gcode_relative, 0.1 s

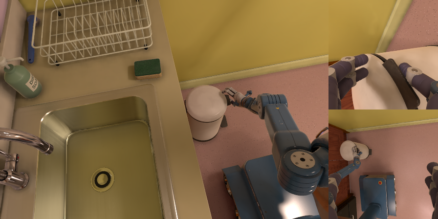R 517 -398 1106, 26 25 -93, -2 -96 -27, 126, tips 0 -75 146, 12 74 147, -12 74 147. L 664 132 370, 74 32 -60, -53 -28 -80, 46, tips 0 32 145, 12 -31 146, -12 -31 146. Camera 15 573 1641, 46 -4 -89, -22 -97 -7

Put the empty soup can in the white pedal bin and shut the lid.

T2 G91 G1 X0.0 Y-0.1 Z-0.8 A0.1 B-0.1 C-0.1 S44.4
